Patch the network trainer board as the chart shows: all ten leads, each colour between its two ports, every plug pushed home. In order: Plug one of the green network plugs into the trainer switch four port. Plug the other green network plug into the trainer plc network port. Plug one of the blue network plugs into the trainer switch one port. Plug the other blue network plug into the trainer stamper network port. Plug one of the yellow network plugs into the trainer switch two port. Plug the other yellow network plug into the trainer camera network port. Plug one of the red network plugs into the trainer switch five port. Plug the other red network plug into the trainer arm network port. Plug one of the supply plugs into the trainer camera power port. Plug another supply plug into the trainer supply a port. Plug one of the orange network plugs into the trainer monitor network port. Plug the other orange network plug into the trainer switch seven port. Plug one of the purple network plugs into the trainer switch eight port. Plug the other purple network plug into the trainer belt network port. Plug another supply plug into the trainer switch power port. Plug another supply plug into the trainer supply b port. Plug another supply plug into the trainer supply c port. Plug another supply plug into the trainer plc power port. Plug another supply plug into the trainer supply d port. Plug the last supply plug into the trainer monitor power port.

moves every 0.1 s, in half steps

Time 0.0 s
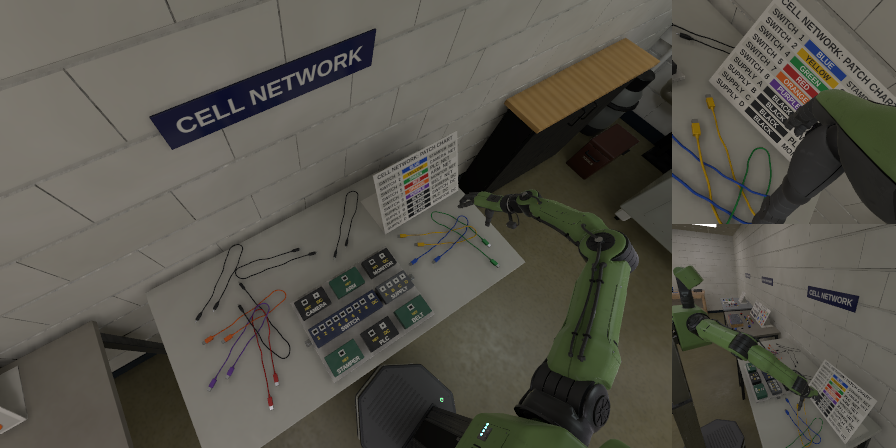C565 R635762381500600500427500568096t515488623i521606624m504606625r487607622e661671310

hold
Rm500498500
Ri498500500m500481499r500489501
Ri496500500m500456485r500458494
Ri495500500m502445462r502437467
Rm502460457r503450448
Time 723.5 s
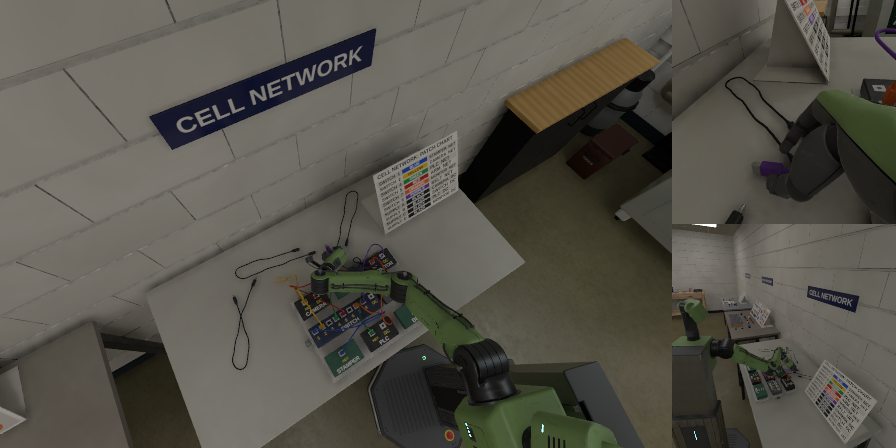C565 R500807362475580554588496547016t515525624i515569625m506543574r490540566e563766314

R494518510
R498518507498498499500
R499514502498498499500
R501512502
R502508501
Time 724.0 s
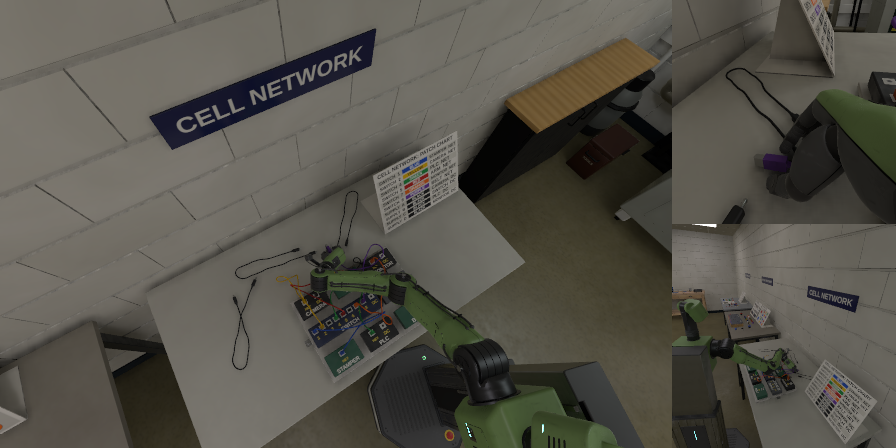C565 R500812364474582552588497548016t515525624i515569625m506543574r490540566e561767313

R505504503502500501500
hold
R502500501
hold
hold
Rt500504500i500496500
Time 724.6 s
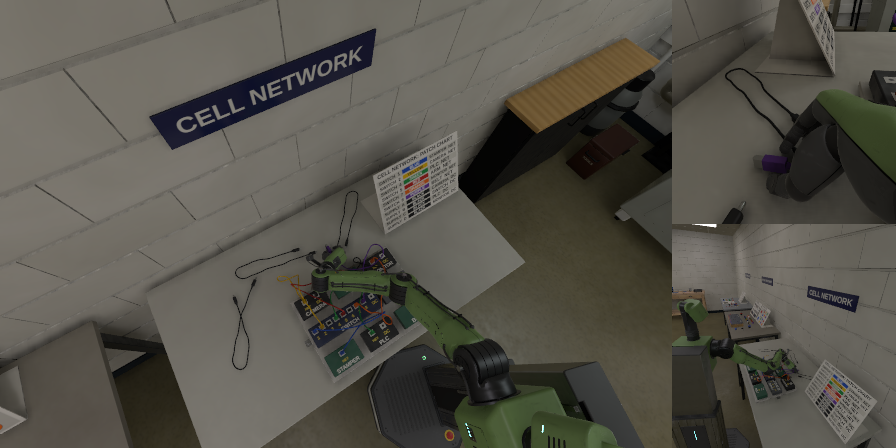C565 R501812364474581553588497548016t515525624i515568625m506543574r490540566e562767313

Rt500505500i500495500
Ri500495500
Rt500504500i500495500
Rt499503500i500494500
Rt499503500i500494500
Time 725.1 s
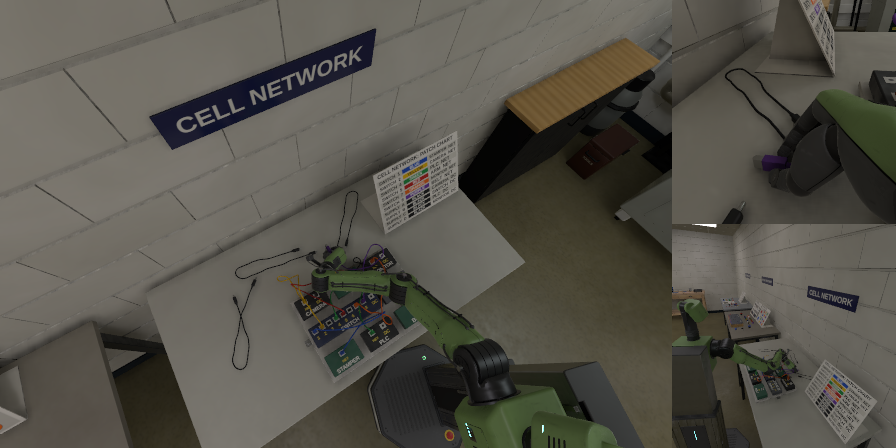C565 R501812364474581553588497548005t515531624i516560626m506543574r490540566e562767313

Rt500504500i501494500
Rt500504500i501494500
Rt500501500i500497499
Rt501507498i501492497m500500499r500500499
Rt502514495i502487494m501500497r500500497
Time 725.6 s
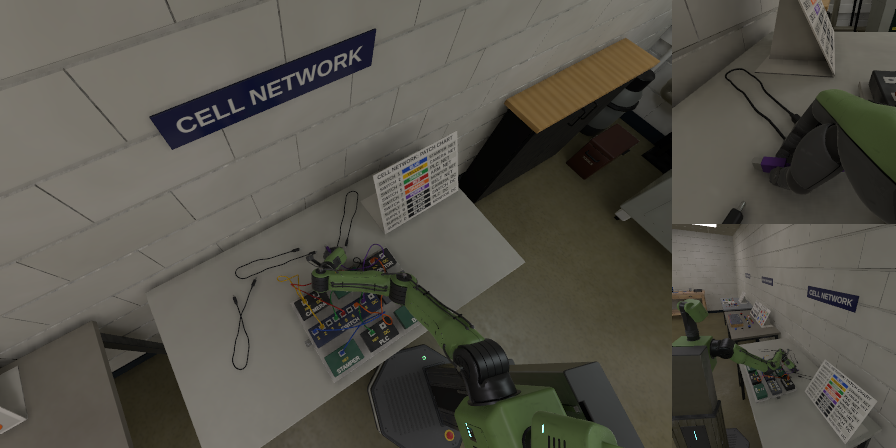C565 R501812364474581553588497548002t515533624i516555625m506543573r490540566e562767313

Rt502518493i503484493
Rt502517494m500500497r500500497
Ri503484494m500500497r500500497
Rm500500497
Rm500500497r500500497
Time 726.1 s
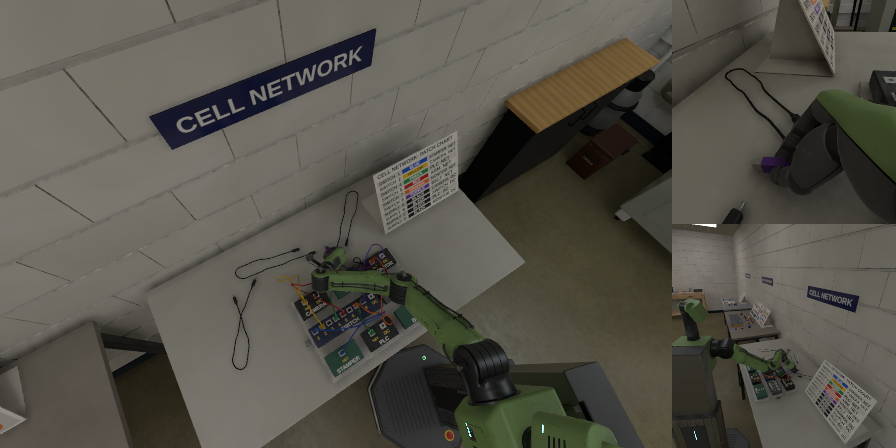C565 R501812364474581553588497548001t514534624i517555625m507543568r490540561e562767313

hold
Rm500500497r500501497
R500494500
R500484500t504517494m500500497r500501498e498486501
R500474500e499474498
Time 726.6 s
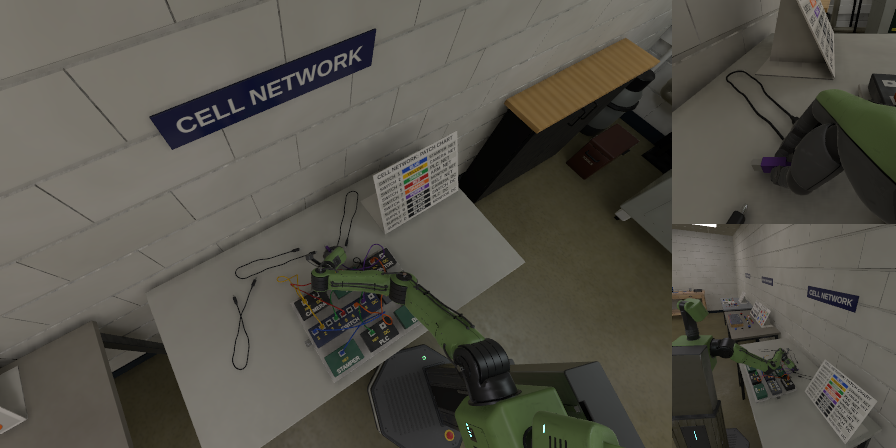C565 R500810364474581553588497548001t515534624i517555625m507544564r490542557e562766313

R501464498e499464498
R501458498m500501499r500501499e500458500
R502450499e498454501
R502442499e499452502
R500448500e499454502
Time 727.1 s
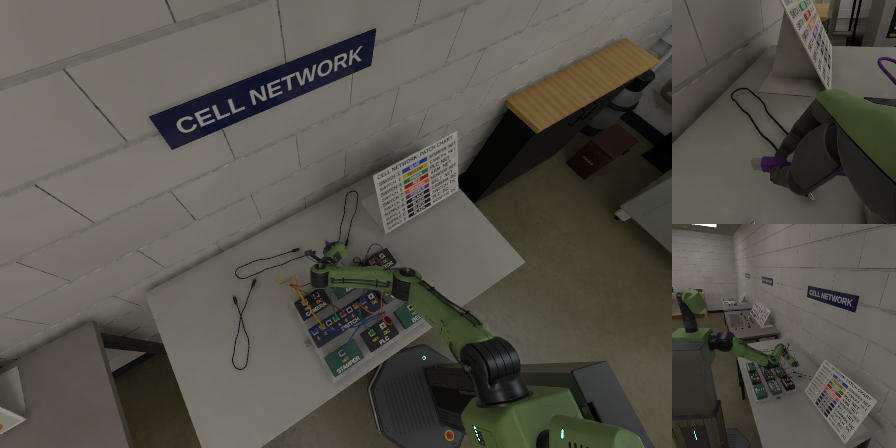C565 R501796364474581553588496548001t515534624i517555626m506545563r490543556e562754314

R500452500e498456501
R502456499e498456501
R502452499e498456501
R502454499e498456501
R502454499e498456501
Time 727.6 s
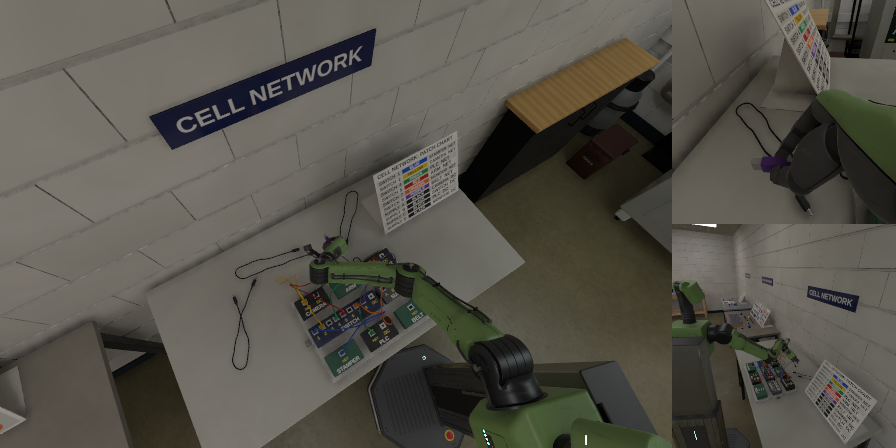C565 R501784364474581553588496548001t515534624i517555626m506545563r490543556e562742314

R502456499e498456501
R502456499e498456501
R502454499e498456501
R500454500e498456501
R500454500e498456501
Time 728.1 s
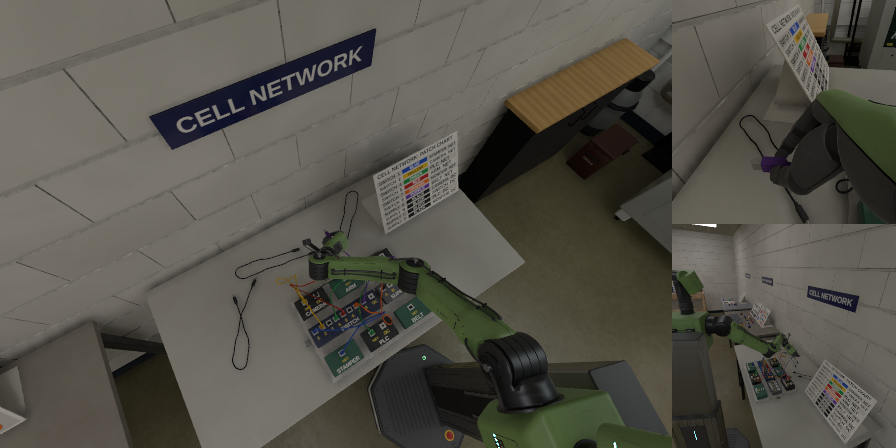C565 R501772364474581553588496548001t515534624i517555626m506545563r490543556e562729314

R502454499e498456501
R502454499t505517494e500456500
R502454499e498456501
R502454499e498456501
R502460499e499458498
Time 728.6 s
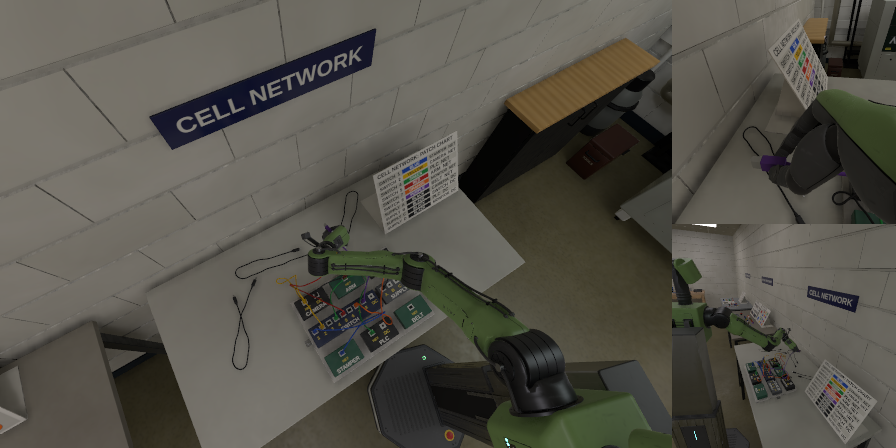C565 R501759364474581553588496548001t516534624i517555626m506545563r490543556e562717314

R500470500e499462496
R500480500e499476498
hold
hold
hold
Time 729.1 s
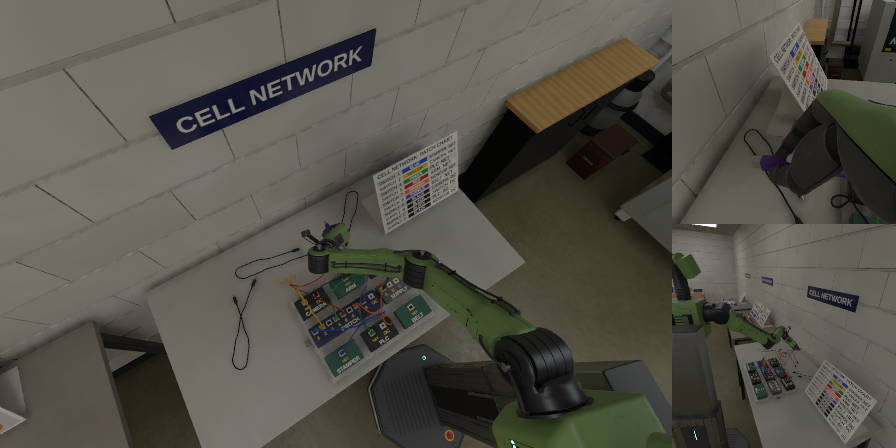C565 R501756364474581553588497548001t517534624i517555626m506545563r490543556e562711313

hold
hold
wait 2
R512488507503490489500t503519493i503481492
R523476516506480477500t503521492i503479490
R526472520507476473500t503522492
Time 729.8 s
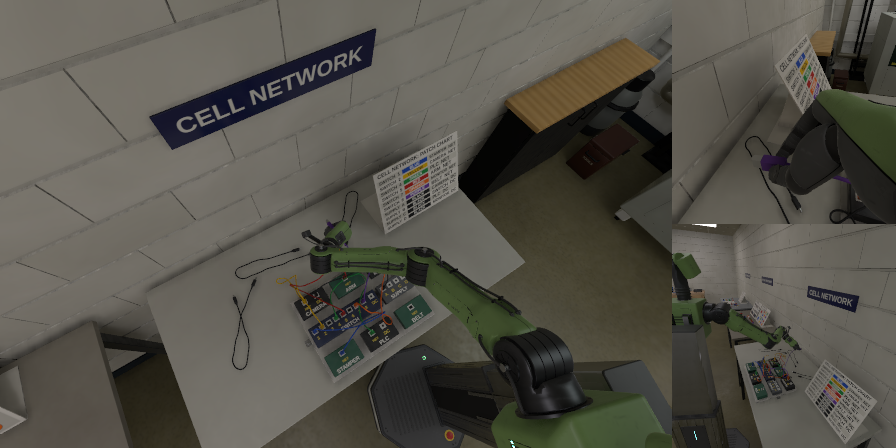C565 R503754366477582553583489554001t517534624i516555625m507545563r490543556e565710316

R523472516507474473500
R522472510506476471500
R519472509506478471500
R518474505506478471500
R518476503506478469500
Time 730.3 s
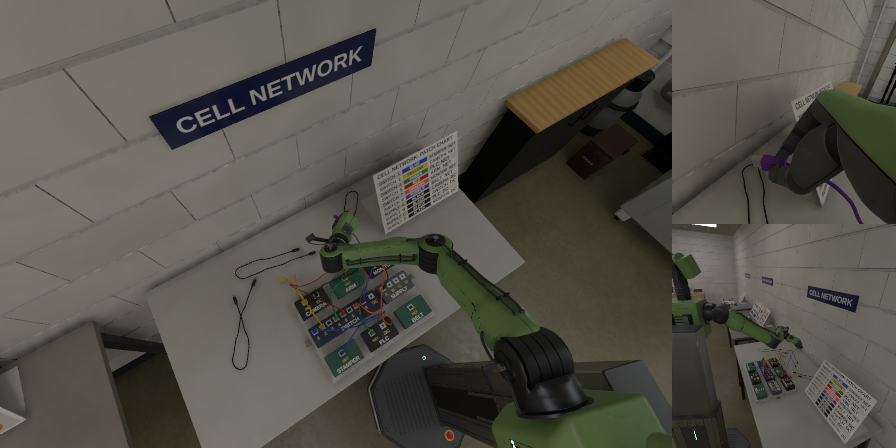C565 R509746369487583553563465570001t517534624i516555625m507545563r490543556e572704323

R517476501506478469500
R516476499506478469500
R515480496506480469500
R512482492504480470500
R512482490504480470500
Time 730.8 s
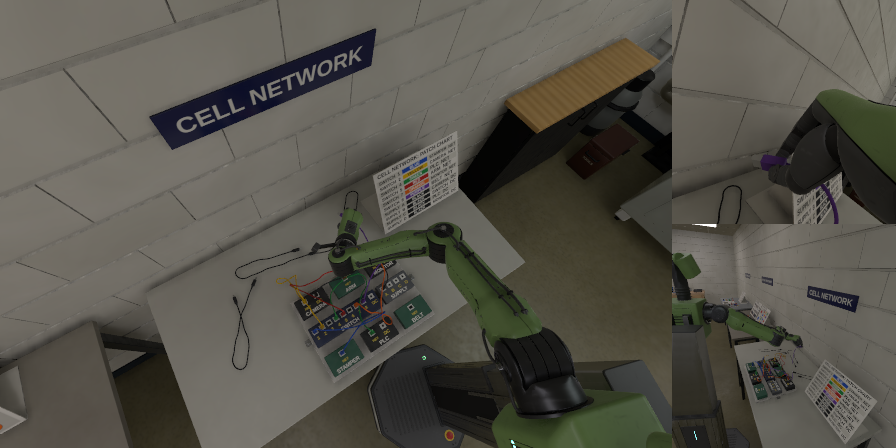C565 R514741369500583556534447578001t517534624i516555625m507545563r490543556e577697328

R514484490506480469500t502522492
R516486489506480469500
R513486488506480469500
R513490486503482468500
R514492484503482468500
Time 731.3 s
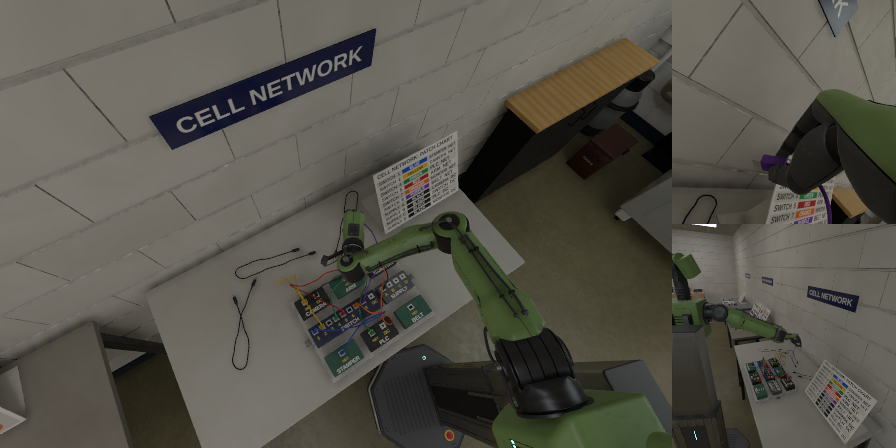C565 R518737366513578561502438579001t516534624i516555625m507545563r490543556e580690332

R515494481503482468500
R515496481503482468500
R517498481503482468500
R519500480503484468500t501522492
R521502479503484466500
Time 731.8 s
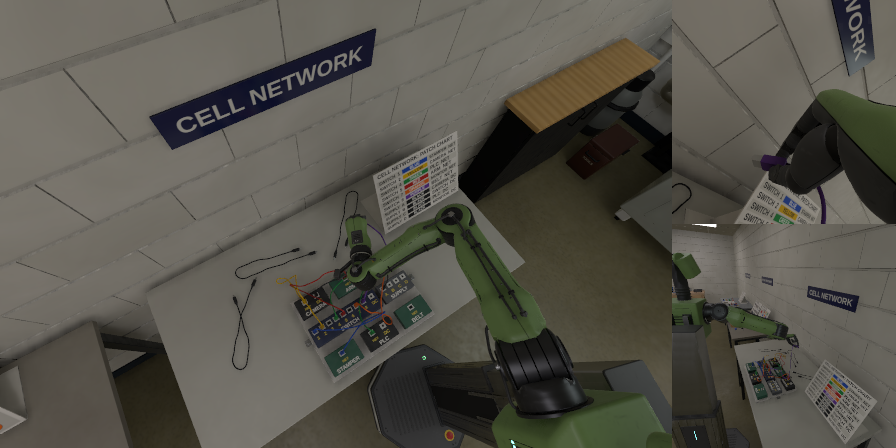C565 R523736361524570567470440574001t516534624i516555625m507545563r490543556e581684334

R523506479503484466500
R527508478501484466500
R529510477501484466500
R533514478501486466500
R535516478499486467500
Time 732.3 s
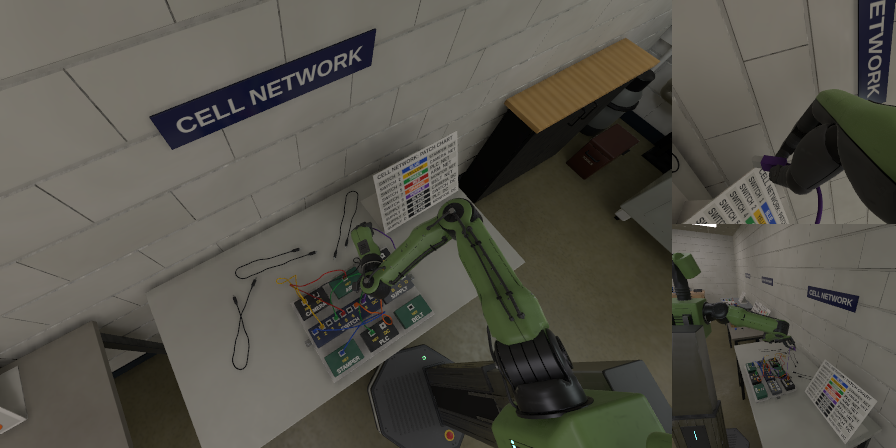C565 R532738356534559573441453566001t516534624i516555625m507545563r490543556e582679336

R539518476498486465500
R545520477498488465500
R552522477496488466500
R558526477496488464500
R566528477494490464500
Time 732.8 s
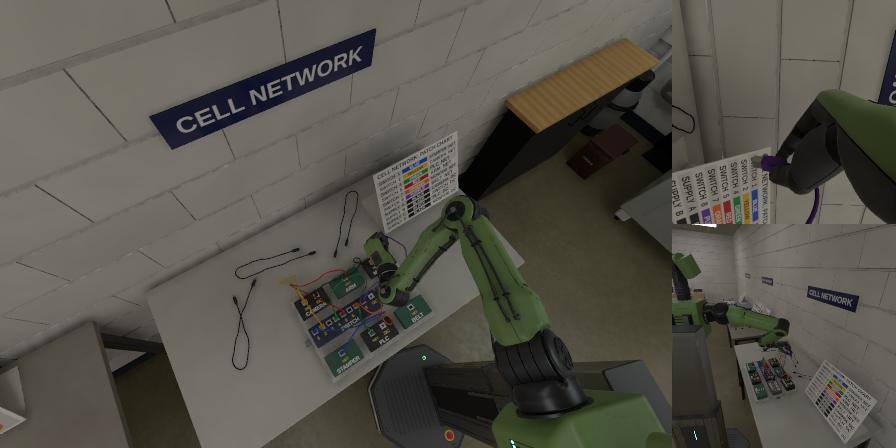C565 R545743350542548577421477557001t516534624i516555625m507545563r490543556e585677337

R574528475492494465500
R582528473490496465500
R589530470488498466500
R593530467485502469500
R594530465483508476500
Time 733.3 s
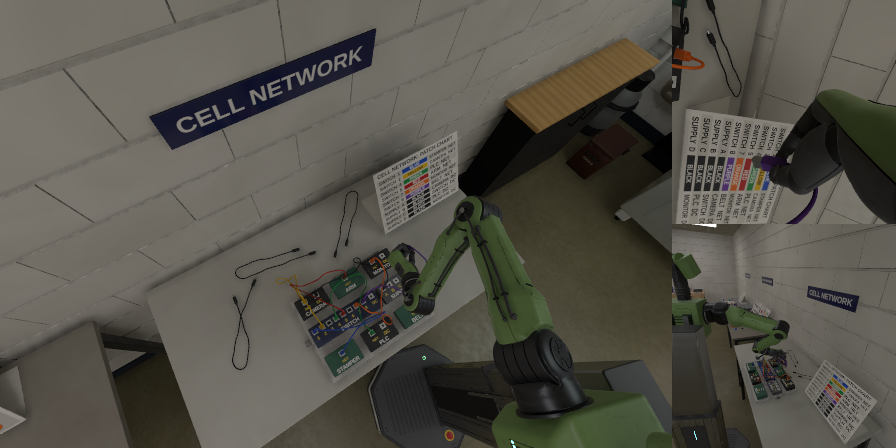C565 R568750342553540575417509555001t516534624i516555625m507545563r490543556e594678337

R590530460481514483500
R587532456480518489500
R584534451482524497500
R581538450484530502500
R576536451487532506500
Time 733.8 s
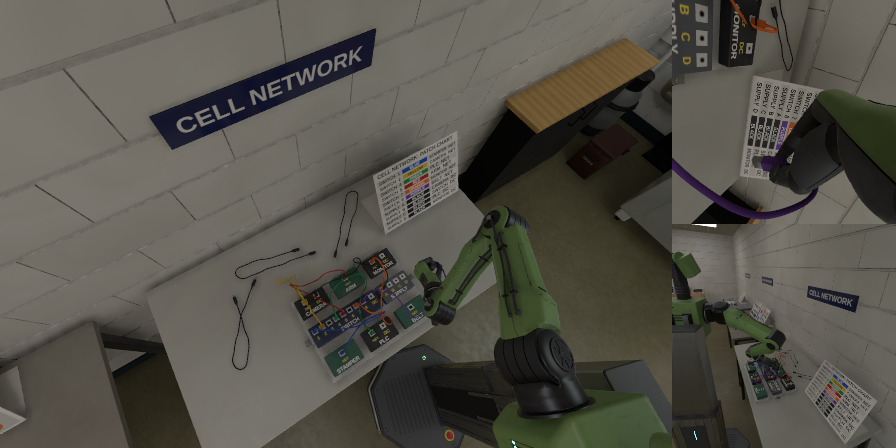C565 R593760330569547555430525566001t516534624i516555625m507545563r490543556e615685332

R569534457492534509500
R561532466497534511500t501523491
R557530473502534514500
R552526477506534515500
R548526478508534512500
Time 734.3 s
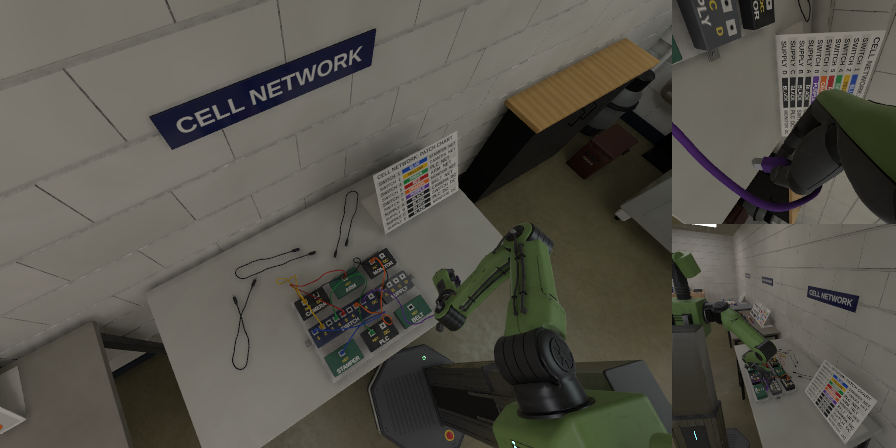C565 R610768320577556531452520585001t514534624i516555625m507545563r490543556e631692323

R541522482507528510500
R531516485505520509500
R518508491504512505500
hold
Rt505523491
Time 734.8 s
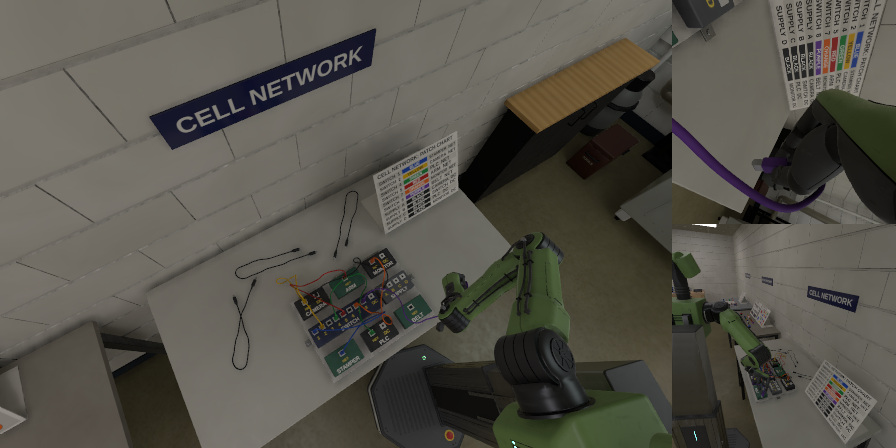C565 R617772317577560520466513593001t513534624i516555625m507545563r490543556e636694318

hold
hold
hold
R499500498
R498502499
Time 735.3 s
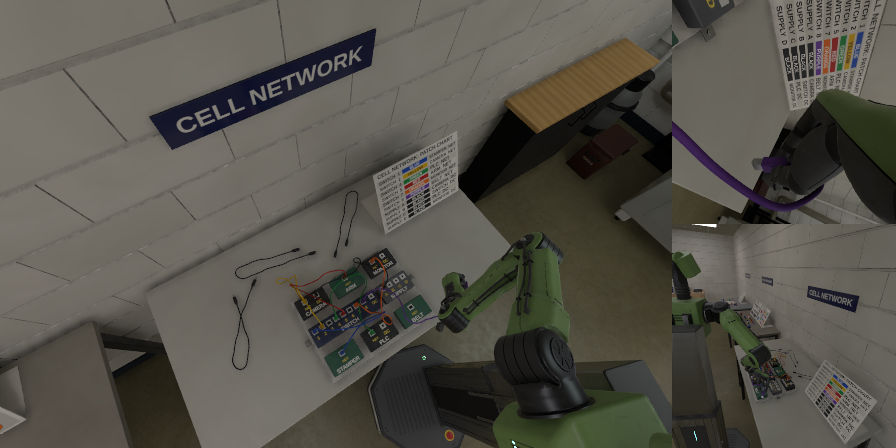C565 R616772317577560520465513593001t514534624i516555625m507545563r490543556e636695318

hold
hold
hold
hold
B499500506
B498500517
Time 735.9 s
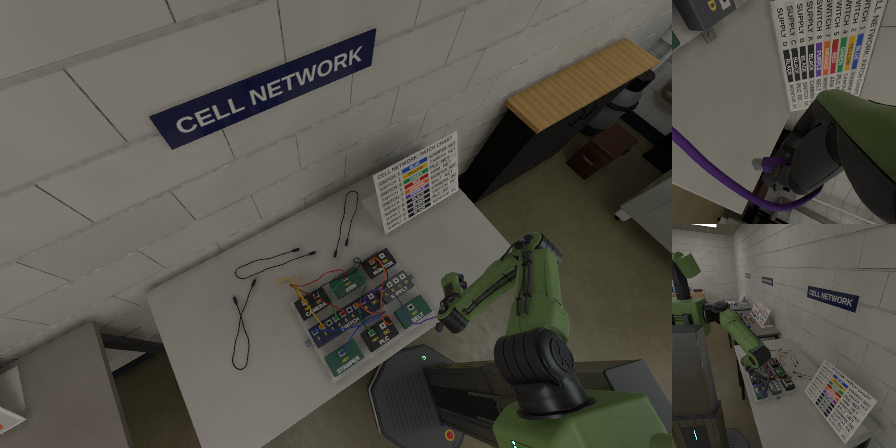C565 R615772317577560521464513593001t514534624i516555625m507545563r490543556e636695318

B496500530
B493500542
R498498499 B491500553
B490499562
R500500500500498500500 B490499569
